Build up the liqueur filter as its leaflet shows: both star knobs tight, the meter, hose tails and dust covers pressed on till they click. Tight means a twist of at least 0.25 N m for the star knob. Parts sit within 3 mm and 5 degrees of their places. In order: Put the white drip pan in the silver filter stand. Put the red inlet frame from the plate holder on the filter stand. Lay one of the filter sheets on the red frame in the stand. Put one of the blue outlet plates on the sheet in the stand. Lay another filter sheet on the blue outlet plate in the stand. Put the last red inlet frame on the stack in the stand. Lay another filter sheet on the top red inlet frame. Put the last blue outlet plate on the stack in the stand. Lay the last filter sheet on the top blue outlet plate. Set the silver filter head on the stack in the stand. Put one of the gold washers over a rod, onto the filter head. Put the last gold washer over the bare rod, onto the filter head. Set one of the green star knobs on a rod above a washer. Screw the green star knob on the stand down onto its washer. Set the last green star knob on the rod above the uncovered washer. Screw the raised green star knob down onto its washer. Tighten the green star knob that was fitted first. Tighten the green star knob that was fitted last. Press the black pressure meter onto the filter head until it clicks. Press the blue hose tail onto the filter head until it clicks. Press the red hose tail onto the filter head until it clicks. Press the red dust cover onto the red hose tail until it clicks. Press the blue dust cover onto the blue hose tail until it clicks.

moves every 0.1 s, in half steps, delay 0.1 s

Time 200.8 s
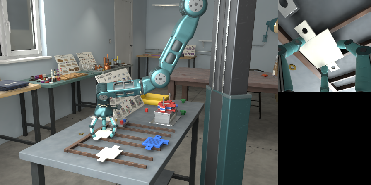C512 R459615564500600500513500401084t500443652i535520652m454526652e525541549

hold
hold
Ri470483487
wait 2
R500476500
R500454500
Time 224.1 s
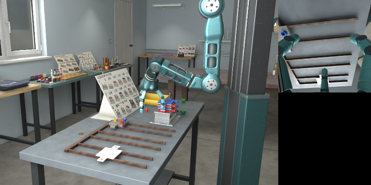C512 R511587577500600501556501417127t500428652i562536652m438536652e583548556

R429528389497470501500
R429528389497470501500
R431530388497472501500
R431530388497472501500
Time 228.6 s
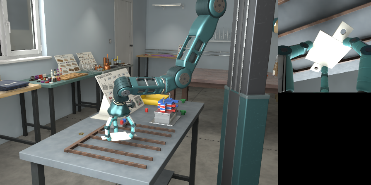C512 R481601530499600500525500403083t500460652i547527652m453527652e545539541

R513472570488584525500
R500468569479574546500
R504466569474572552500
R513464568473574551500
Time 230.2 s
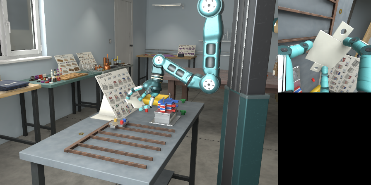C512 R500579581438575522454442567083t500460652i547527652m453527652e585548554

R525480560446578504500t500523493i464480490m536481490
R529480561447578502500i464480490m536481490
R535480564449580499500i464480490m536481490
R543482565449580492500i464480490m536481490
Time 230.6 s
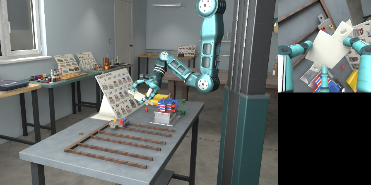C512 R506575593449583524505475597083t500460652i547527652m453527652e581548555

R553488567451580487500i464480490m536481490
R563494569456580482500i464480490m536481490
R567500568460582475500i464480490m536481490
R569504569465582469500i464480490m536481490
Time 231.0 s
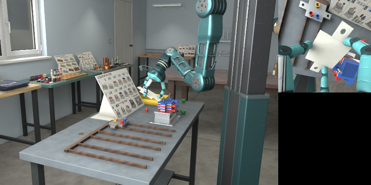C512 R520572609472595515564507576083t500460652i547527652m453527652e576547564

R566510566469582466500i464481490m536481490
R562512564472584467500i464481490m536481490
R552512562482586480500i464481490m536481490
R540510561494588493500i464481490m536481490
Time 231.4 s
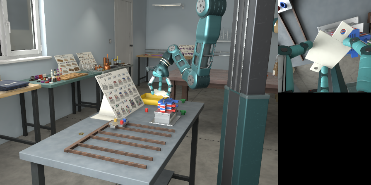C512 R534574623500600500597500524083t500460652i547527652m453527652e574546572

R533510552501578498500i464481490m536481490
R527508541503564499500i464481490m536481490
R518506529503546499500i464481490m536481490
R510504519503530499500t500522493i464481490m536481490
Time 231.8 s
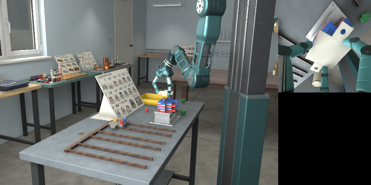C512 R540576632501600499597499476083t500460652i547527652m453527652e575546572

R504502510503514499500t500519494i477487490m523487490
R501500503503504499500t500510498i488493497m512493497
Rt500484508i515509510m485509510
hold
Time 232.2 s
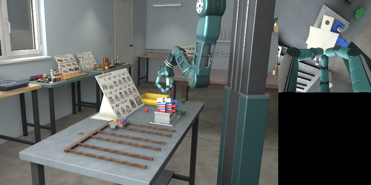C512 R542576635501600499592499462001t500491643i508504641m493504641e575546572

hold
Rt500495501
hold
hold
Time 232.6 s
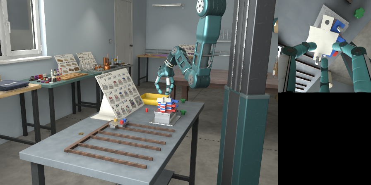C512 R542576635501600500593499462045t500469652i526515652m474515652e575546571

hold
R500480500t500497500i502501500m498501500
R500464500t500491500i506504500m493504500
R500472500t500486500i511506500m489506500
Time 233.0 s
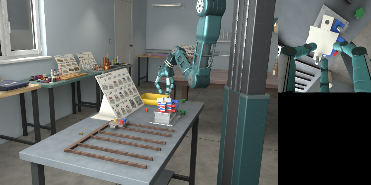C512 R542575635501600500593499462046t500470652i527516652m473516652e575546572

Rt500483500i514508500m486508500
Rt500482500i516509500m484509500
Rt500482500i517510500m483510500
Rt500483500i517510500m483510500
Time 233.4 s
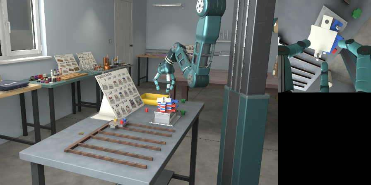C512 R542572635501600500593499462085t500448652i543525653m457525653e574546573

hold
B494500507
B482500521
B468499537
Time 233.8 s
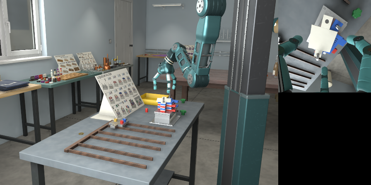C512 R541572634502600500593499464116t500435652i557533653m443533653e577546573

B456498549
R512496499 B447498558
R507498499 B441497565
B439497570
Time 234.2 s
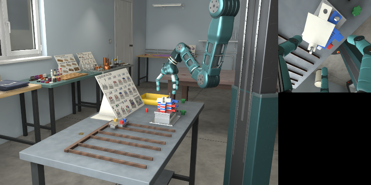C512 R550571628501600500598499479116t500434652i558533653m442533653e596546573

B440497570
B446497564
B454498556
R497500500 B465498542
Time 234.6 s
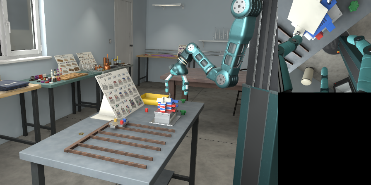C512 R561571621501600500600499499116t500434652i558533653m442533653e616546577

B477499526
B491500510
R494502500
hold
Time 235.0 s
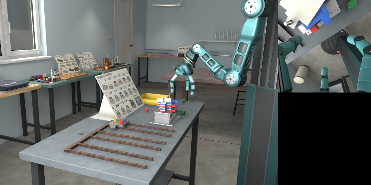C512 R566571621501600500600499505116t500434652i558533653m442533653e621546578

hold
hold
R504498502
hold
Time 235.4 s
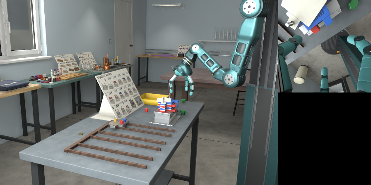C512 R565571620501600500600499505116t500434652i558533653m442533653e621546578

hold
R494502500500498500500
R487502507500488500500
R477504516500474500500
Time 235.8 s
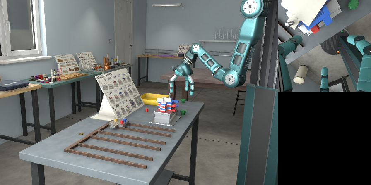C512 R564572620501600500600499506116t500434652i558533653m442533653e620546579

R461508525500458500500
R446510533499446501500
R433512540499434501500
R430514543499430501500
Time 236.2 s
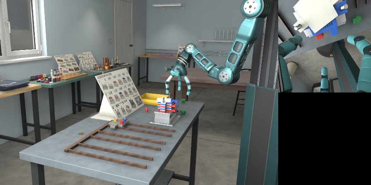C512 R555573626501600500592499539116t500434652i558533653m442533653e610541590

R436512537499436501500
R449508531499448501500
R464506523501462501500
R478504515501476501500
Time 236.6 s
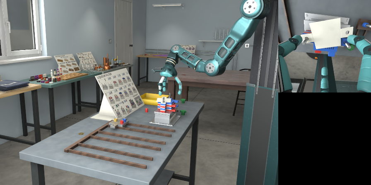C512 R543576634501600500567500574116t500434652i558533653m442533653e598532601

R488502505500488500500
R496500501500496500500
hold
hold
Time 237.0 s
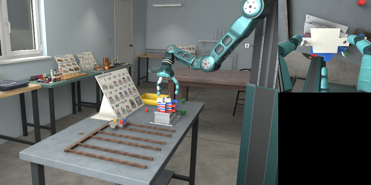C512 R540576635500600500561500579116t500434652i558533653m442533653e596530602

hold
hold
Rt500502500m494503500
Rm490506499
Rm490506498
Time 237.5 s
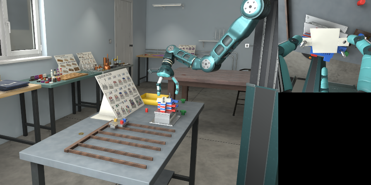C512 R540576635500600500561500579119t500436652i558533653m438536653e596530602

Rm491505498
Rm493504498
Rm494503499
Rm495503499
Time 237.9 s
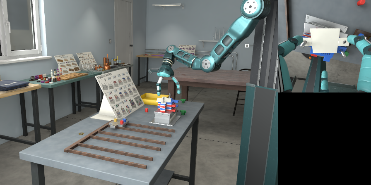C512 R541576635500600500561500579126t500436652i558533653m428542651e596530602

Rm495503499
Rm495503499
Rm495503499
Rm495503499
Rt500501500m497502499
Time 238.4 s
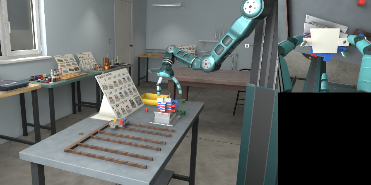C512 R541576635500600500561500579133t500436652i558533653m419547649e596530602

R501502499
R500518500t500501500
R501534501t500501500
R501540501t500501500
R501538501t500501500
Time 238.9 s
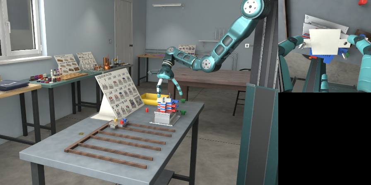C512 R541581635501600500561500579133t500437652i558533653m418547648e597531602

R501536501t500501500
R501530499
R501518499
hold
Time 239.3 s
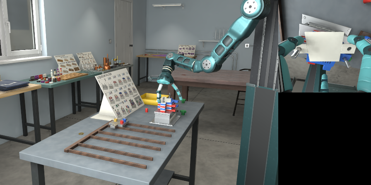C512 R541588635500600500561500579132t500438652i558533653m418547648e597531602

R500500500
hold
Rt500507500i491495500
Rt500523500i484491501
Rt500523500i484491501
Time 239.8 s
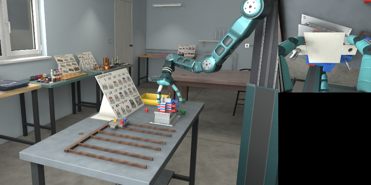C512 R541588635500600500561500579122t500446652i551530653m418547648e597531602

Rt500523498i484491499
Rt500523498
Rt500523497i484491499
Rt500523497
Rt500523497
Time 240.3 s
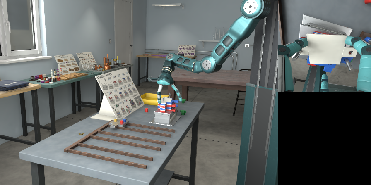C512 R540588635500600500561500579120t500450654i552530653m418547648e597531602

hold
R503502506
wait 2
R503498506
R503494506
R503492503
